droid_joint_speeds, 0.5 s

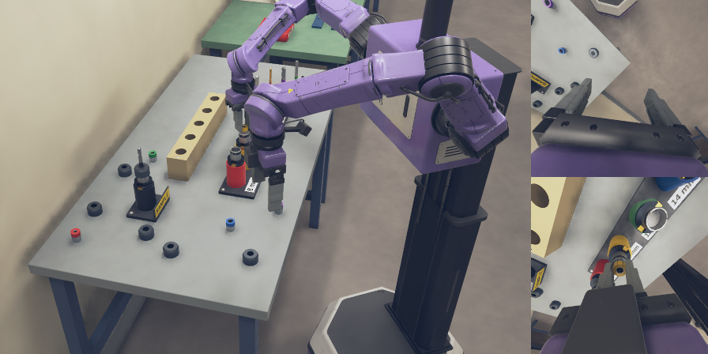R joints 142 81 22 121 -67 -86 139, 400 -366 157, 0 0 -100, -98 -21 0, 24. L joints 144 20 32 97 -16 -76 58, 514 157 321, 0 0 -100, 0 100 0, 94. Torso joints 827. Base. Camera 869 1127 1125, -27 -75 -60, -94 33 1

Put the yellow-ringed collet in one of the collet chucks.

[-0.03, -0.03, -0.01, -0.01, -0.02, 0.05, -0.02, 0.99, 0.00, 0.00, 0.00, -0.01, 0.00, 0.00, 0.00, 0.00, 0.000, 0.000, 0.000, 0.000]
